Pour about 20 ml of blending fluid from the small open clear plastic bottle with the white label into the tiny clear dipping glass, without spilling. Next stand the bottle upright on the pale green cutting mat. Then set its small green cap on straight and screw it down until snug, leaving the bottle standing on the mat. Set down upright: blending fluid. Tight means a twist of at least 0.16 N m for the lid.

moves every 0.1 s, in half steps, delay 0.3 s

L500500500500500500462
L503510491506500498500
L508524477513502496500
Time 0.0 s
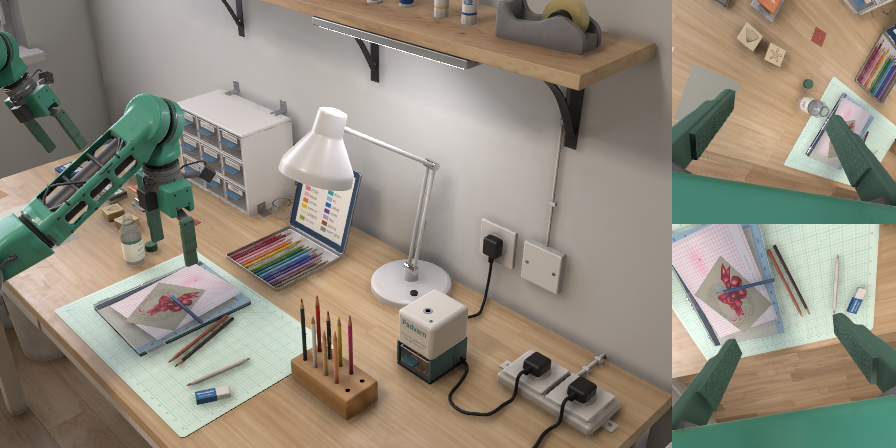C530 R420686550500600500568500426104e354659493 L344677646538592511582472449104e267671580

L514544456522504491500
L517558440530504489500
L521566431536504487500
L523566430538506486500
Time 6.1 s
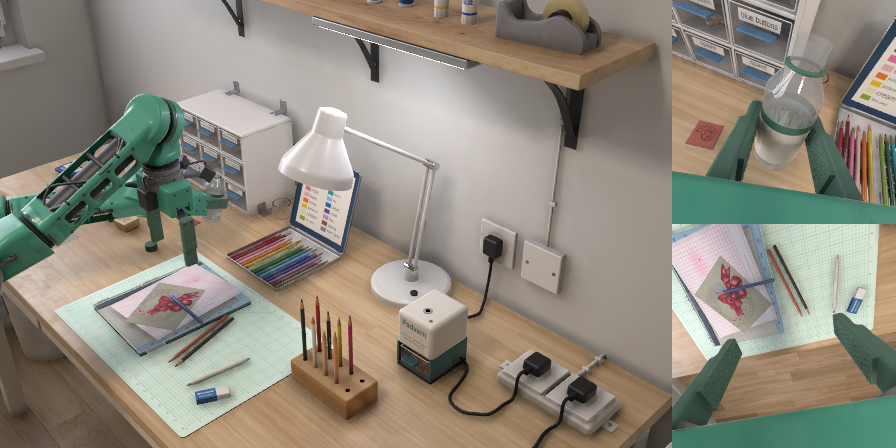C530 R420686550500600500568500426104e354659493 L424715652548546575582505444045e304677575

L486500508 B502500495
L483500512500498500500 B502500494
L477500513500496500500 B503500492
L475500514 B504500491
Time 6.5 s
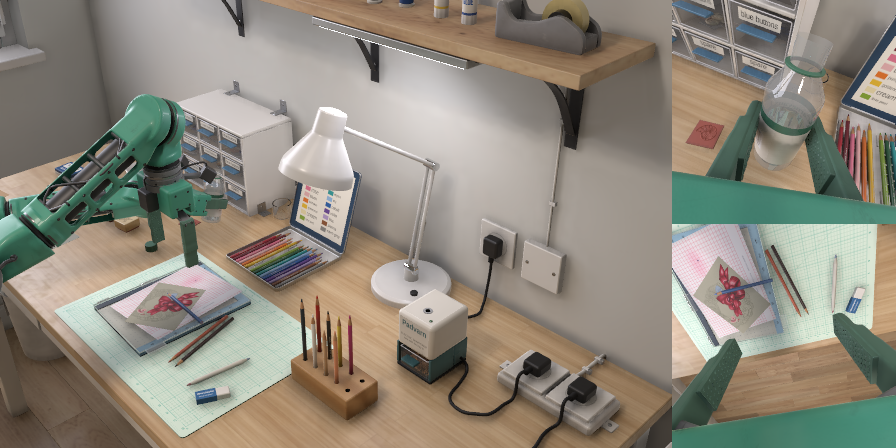C530 R421686549500600500567500426104e354659493 L424715652548546575582505444045e304678575

L474498516500496500500 B504499489
L470500518500494500500 B504499488
L466500519500494500500 B504500487
L463500522500494500500 B505500486
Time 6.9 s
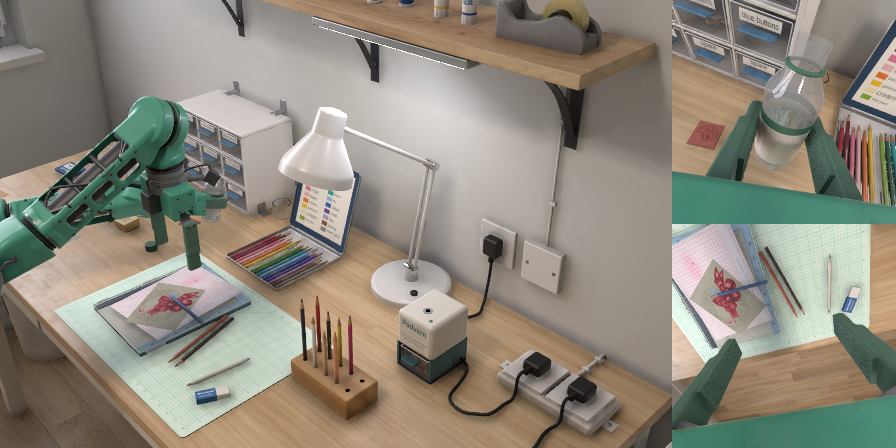C530 R423686547500600500565500424104e354659492 L424716652549546574582505443045e303680576

L458498527502492499500 B506500485
L456500526500492500500 B506499484
L453500525500492500500 B506499483
L450500528500492500500 B507500482
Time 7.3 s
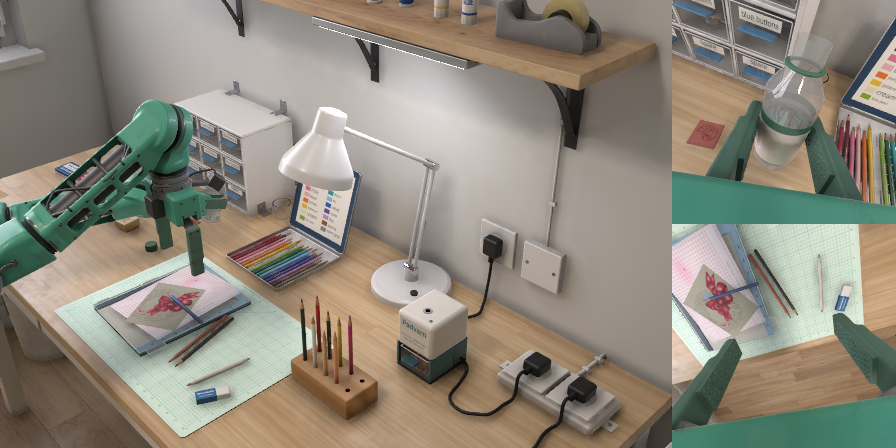C530 R426686542500600500562500422104e355659491 L423715652548546574582505443045e303683577

L448500528500492500500 B507500481
L447498533500492500500 B507499480
L445498531500490500500 B508499479
L440502531500490500500 B508500478
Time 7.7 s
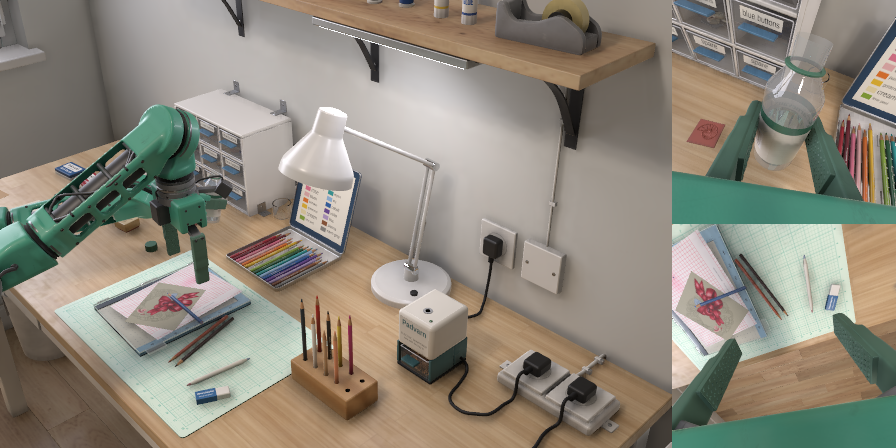C530 R429686536500600500558500418104e356659489 L423716652548546575582505444045e302687578

L440498535502490499500 B508500478
L436500536502490499500 B508499477
L437500534500490500500 B509499476
L436500536500490500500 B509499476
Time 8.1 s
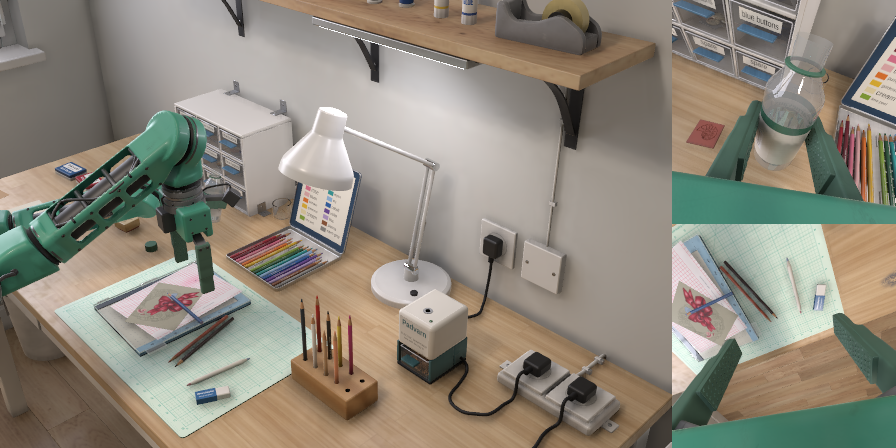C530 R433686529500600500553500415104e357659487 L423715652548546575582505444045e302691579

L434500539501490502500 B509499476
L432502537501488502500 B509499475
L434498537500488500500 B509500475
L433500539500488500500 B509500475
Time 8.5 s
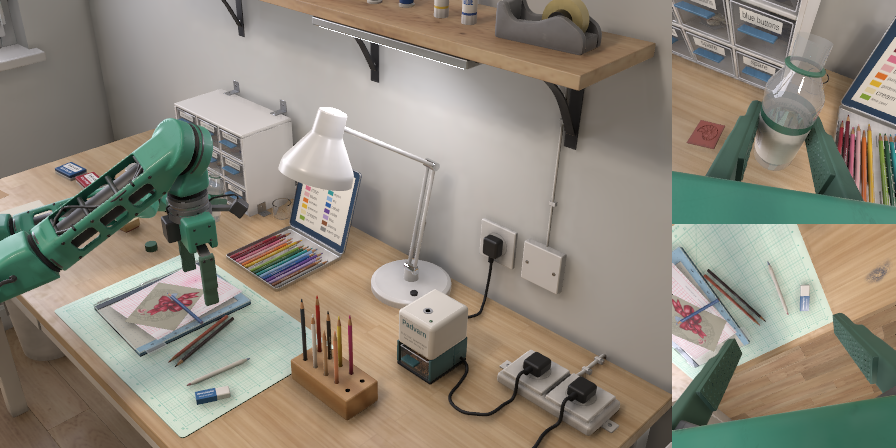C530 R437686521500600500547500412104e358659484 L423715652549546575582505443045e301694580

L431500540500490500500 B509499475
L432500537500490500500 B509499475
L431500535500488500500 B509499475
L433500539500488500500 B509499475
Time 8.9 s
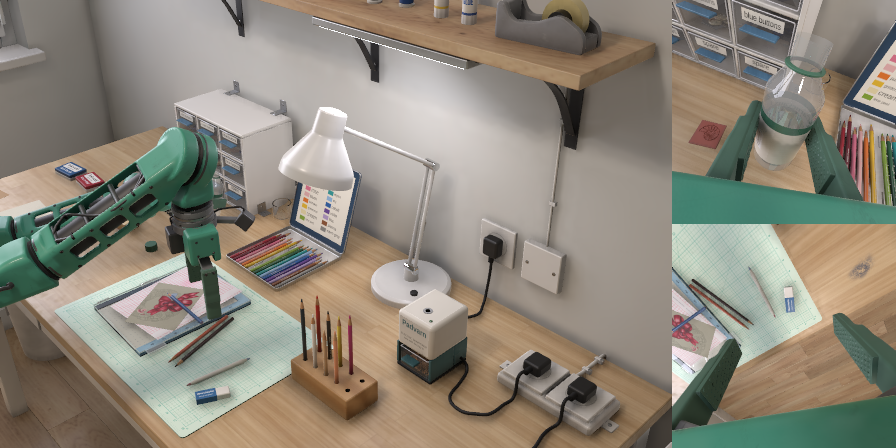C530 R440686512500600500540500408104e359659481 L423715652548546575583505444045e302697581

L431500540500488500500 B510499475
L432500537500490500500 B509500475
L434498537502490499500 B509500475
L432500537502490499500 B509499475
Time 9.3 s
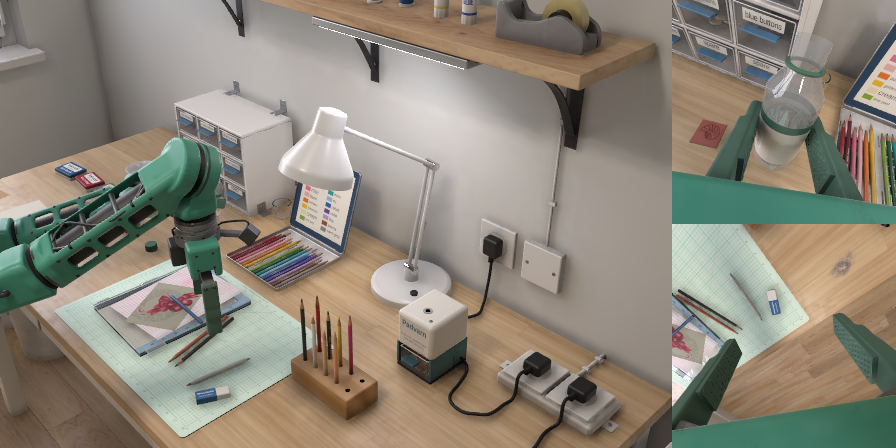C530 R443686503500600500533500406104e359659478 L423716652548546575583505444045e301699582

L435500534500488500500 B509499476
L439498533500488500500 B508499477
L438500536500490500500 B508499477
L440502535501490502500 B508499478
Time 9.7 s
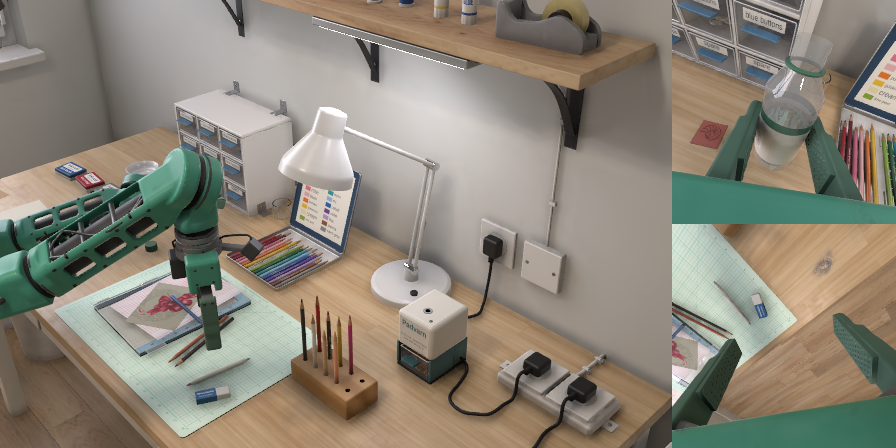C530 R445686493500600500526500403104e360659475 L423716652549545575582505443045e301700582

L443500532500490500500 B508500479
L447498531500490500500 B508500480
L445500531500492500500 B507500480
L448500528500492500500 B507499481
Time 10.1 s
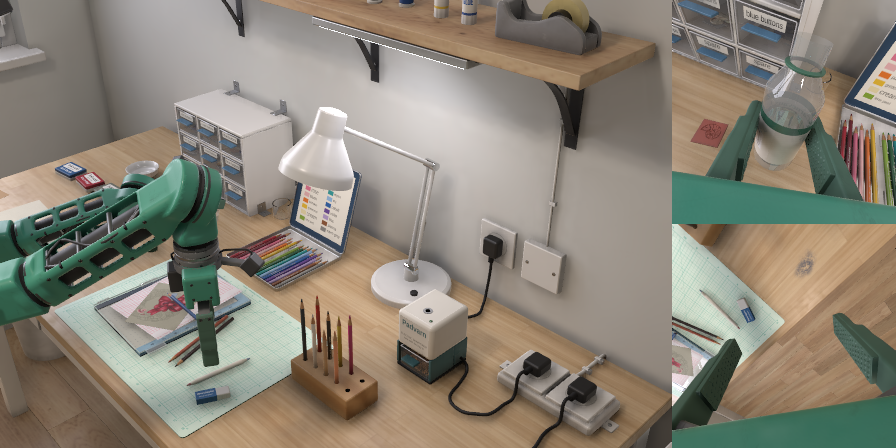C530 R446686485500600500519500402104e360659472 L422716652548546575583505444045e301701582

L449500526500492500500 B507499482
L455498524500492500500 B506499483
L458498525502492499500 B506500484
L459500523500494500500 B505500485
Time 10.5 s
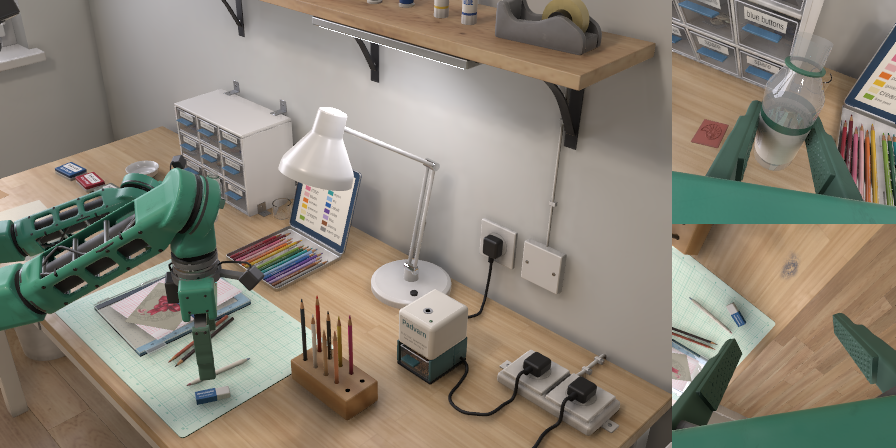C530 R447686477500600500513500401104e360659469 L422716652548546575583505444045e301700581

L463502522500494500500 B505500486
L466500519500494500500 B505500487
L470500518 B504500489
L474498516500496500500 B504499490
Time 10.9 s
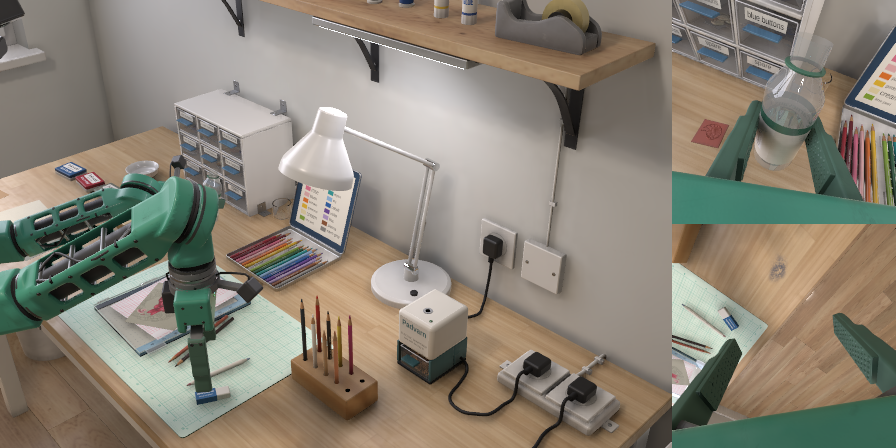C530 R447686471500600500509500400104e359659467 L422715652548546575583505444045e301700580

L475500514500496500500 B503499491
L481500512500496500500 B503500492
L485500513 B502500494
L489498512500498500500 B502500495
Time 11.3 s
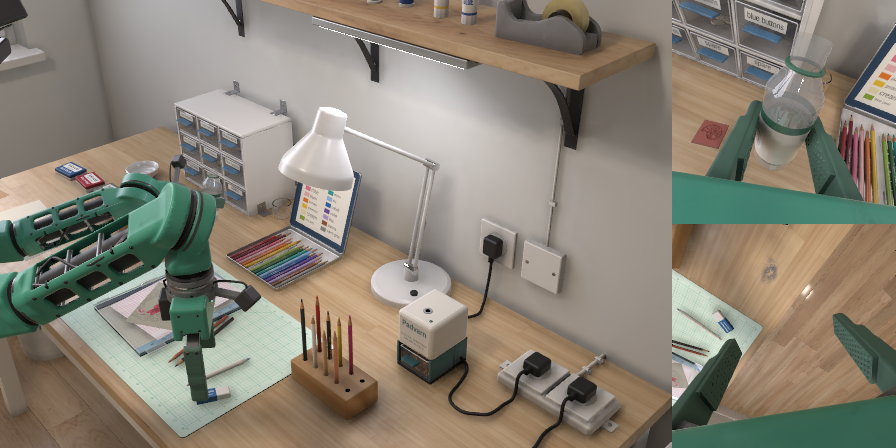C530 R447686467500600500505500400104e359659466 L422715652548546575583505444045e302699579

L492500507500498500500 B501500496
L495500504
hold
hold
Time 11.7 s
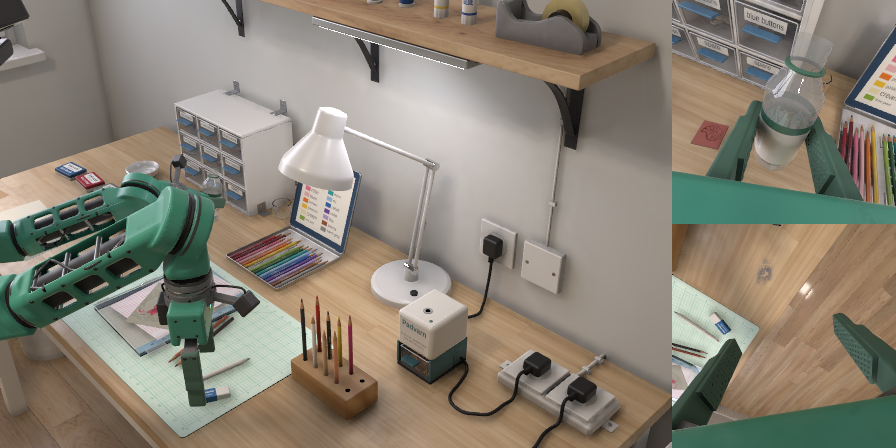C530 R447686465500600500504500400104e359659465 L422716653548546575583505444045e302699579

hold
L512504505495498506500
L522510510491498511500
L537514518486496517500
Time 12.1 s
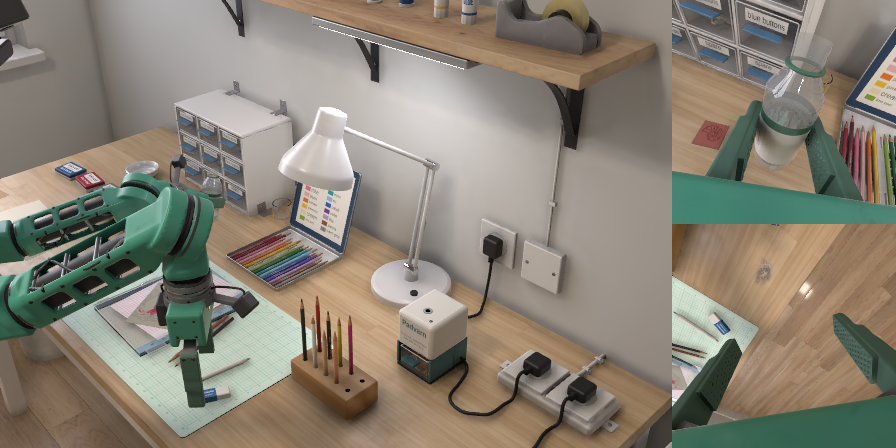C530 R446686464500600500503500400104e359659465 L422716653548546575583505444045e302699579

L542522521482496522500
L547520523480494525500
L549520523479494527500
L548520521478494525500
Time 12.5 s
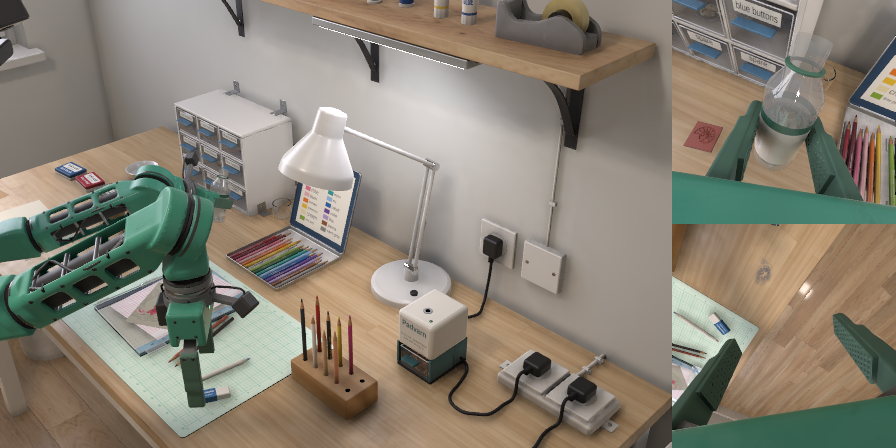C530 R446686464500600500503500400104e359659465 L427718655542555572583508445045e310699581

L546520520480496525500
L546520520480496525500
L544518520480496525500
L539512517483496520500
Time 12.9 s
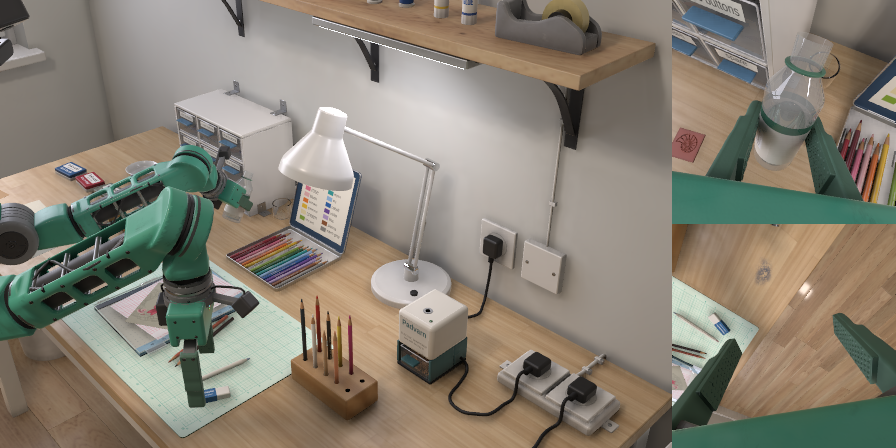C530 R447686464500600500503500400104e359659465 L437723660528571564583515447045e330697587

L529508512488496516500
L514506504492498509500
L504504501
hold
